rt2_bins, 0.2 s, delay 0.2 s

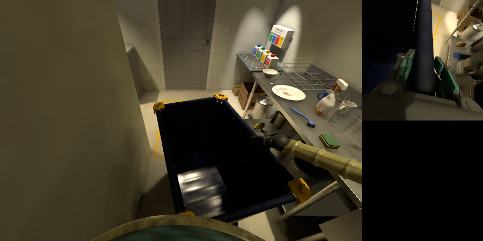R 836 -461 -11, 70 15 -70, 16 -99 -5, 46. Base. Head 5 42. Camera 134 -8 768, 74 7 -67, 9 -100 -1

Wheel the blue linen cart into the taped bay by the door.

0 128 128 128 128 128 128 170 181 128 129 128 128
